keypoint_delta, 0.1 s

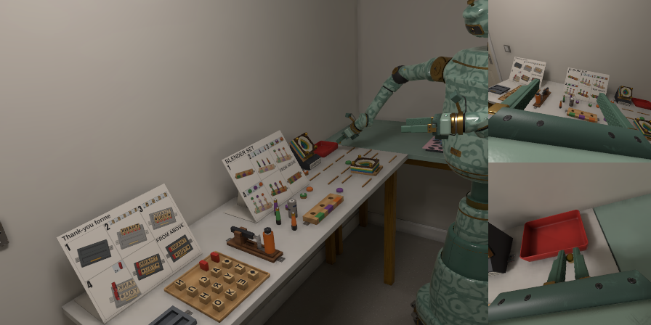R 458 768 2129, -58 64 50, 65 0 76, 15. L 470 403 1180, -88 7 47, 47 11 88, 110. Base. Camera 837, -5 37 93, 99 12 0

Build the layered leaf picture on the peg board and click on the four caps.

R516478466509501511489501488 L500500500 B500500500
